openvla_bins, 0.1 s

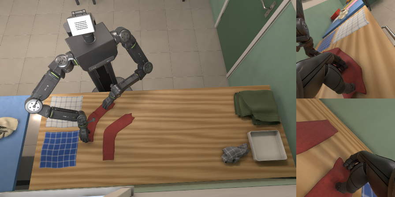R -445 286 1422, 0 41 91, 4 91 -41, 44, tips 12 10 104, 18 67 105, 3 67 105, -10 67 102, -23 68 92. L -319 47 1520, -2 40 92, 84 -49 24, 43, tips 12 -12 104, 17 -67 105, 3 -68 105, -11 -67 102, -23 -68 92. Base. Camera 2217, 0 -38 -92

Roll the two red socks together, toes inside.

128 128 128 128 128 128 79 129 138 126 128 123 127 128 126 128 128 127 128 128 128 128 128 128 128 128 128 128 84 129 120 126 128 132 128 128 130 128 128 128 128 128 128 128 128 128 128
